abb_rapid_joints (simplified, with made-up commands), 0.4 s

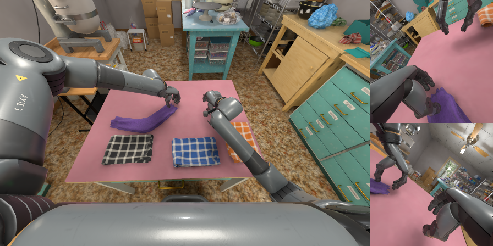R joints 11 26 -29 114 0 -57 36, 602 -123 203, 35 10 -93, 92 15 36, 36, tips 17 21 123, 26 72 125, 6 73 125, -15 73 121. L joints 94 44 -115 86 99 -21 13, 655 73 156, -6 6 -100, -69 72 9, 41, tips 17 -18 124, 26 -75 125, 6 -75 125, -15 -76 121. Torso joints 635. Base. Head 0 54. Camera 123 0 695, 58 0 -81, 0 -100 0
T_ROB_R: MoveAbsJ [10.5,25.9,-29.2,114.2,-0.4,-57.1,36.2], v10, fine, tool0;
T_ROB_R: g_MoveTo 35.5;
T_ROB_R: Set_thumb [16.5,20.8,123.3];
T_ROB_R: Set_index [25.9,72.5,124.5];
T_ROB_R: Set_middle [5.6,73.1,124.7];
T_ROB_R: Set_ring [-14.9,73.3,121.3];
T_ROB_L: MoveAbsJ [93.9,43.6,-115.3,86.1,98.6,-20.9,12.6], v10, fine, tool0;
T_ROB_L: g_MoveTo 40.7;
T_ROB_L: Set_thumb [16.6,-18.2,123.7];
T_ROB_L: Set_index [26.1,-75.4,124.9];
T_ROB_L: Set_middle [5.6,-75.4,124.8];
T_ROB_L: Set_ring [-15.1,-75.6,121.2];
Set_torso [634.6];
Set_base [0.0,0.0,0.0];
Set_head [0.0,54.3];

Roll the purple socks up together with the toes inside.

T_ROB_R: MoveAbsJ [10.6,25.9,-29.2,114.2,-0.4,-57.1,36.2], v10, fine, tool0;
T_ROB_R: g_MoveTo 35.6;
T_ROB_R: Set_thumb [16.7,21.3,123.3];
T_ROB_R: Set_index [25.8,72.5,124.5];
T_ROB_R: Set_ring [-14.8,73.3,121.3];
T_ROB_L: MoveAbsJ [93.5,42.4,-116.8,84.9,98.8,-18.7,12.7], v30, fine, tool0;
T_ROB_L: g_MoveTo 43.2;
T_ROB_L: Set_thumb [16.6,-16.6,123.7];
T_ROB_L: Set_index [26.1,-76.8,124.9];
T_ROB_L: Set_middle [5.6,-76.8,124.7];
T_ROB_L: Set_ring [-15.1,-77.0,121.2];
Set_head [0.0,54.2];
